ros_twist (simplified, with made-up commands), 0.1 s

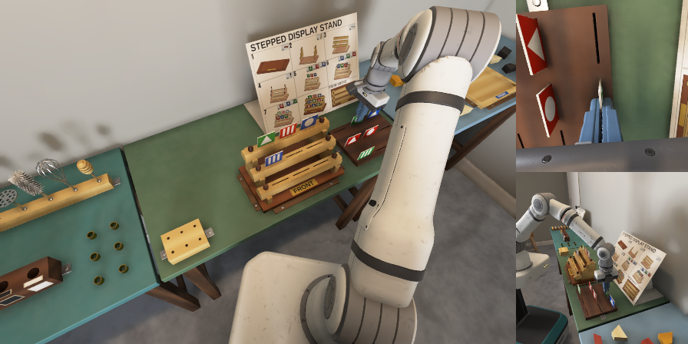R 688 -72 51, 0 1 -100, 79 61 0, 1. Camera -6 162 673, 54 10 -83, 18 -98 0

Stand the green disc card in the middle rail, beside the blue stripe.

twist: {linear: {x: -0.030, y: 0.014, z: 0.186}, angular: {x: 0.00, y: 0.00, z: 0.00}}
gripper: {position: 0.000}
